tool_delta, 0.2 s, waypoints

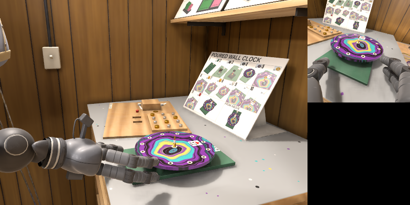R -49 288 521, 76 37 54, 61 -10 -79, 133, tips 0 -86 177, 15 64 178, -15 75 178. Camera 337, 0 27 96, 100 0 0

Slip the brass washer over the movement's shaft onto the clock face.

R504498501503500499480t500515500i500489500m500493500
